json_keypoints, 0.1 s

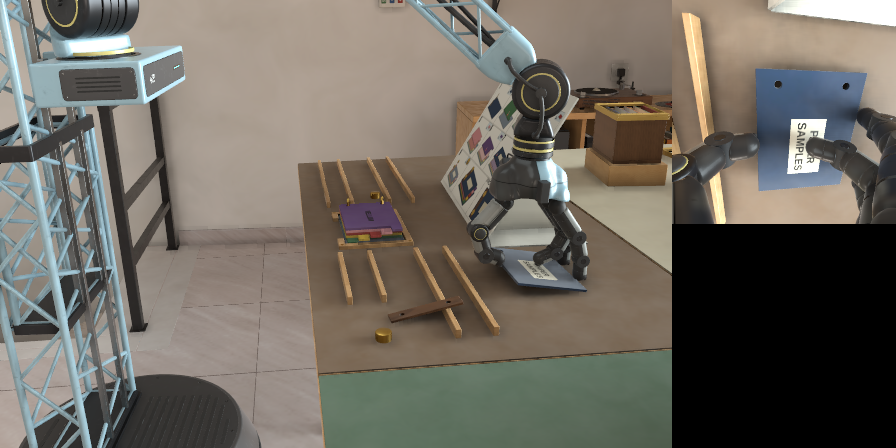R 814 -364 25, -5 0 -100, 100 9 -5, 47, tips 0 -37 158, 30 88 177, 0 33 161, -30 88 177. Camera 526 -1330 448, -1 94 -34, 100 -1 -3
{"arm": {"points": [819.9, -363.6, 144.6, 780.5, -366.8, 26.5, 847.2, -361.0, 23.1], "thumb": [0.0, -37.5, 158.5], "index": [30.3, 88.2, 176.6], "middle": [0.0, 32.9, 160.7], "ring": [-30.3, 88.3, 177.1]}}

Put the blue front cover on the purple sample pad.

{"arm": {"points": [816.7, -362.5, 144.2, 777.8, -365.7, 26.2, 842.4, -360.1, 22.6], "thumb": [0.0, -35.2, 158.0], "index": [30.3, 85.6, 177.5], "middle": [0.0, 33.0, 160.6], "ring": [-30.3, 84.4, 178.1]}}
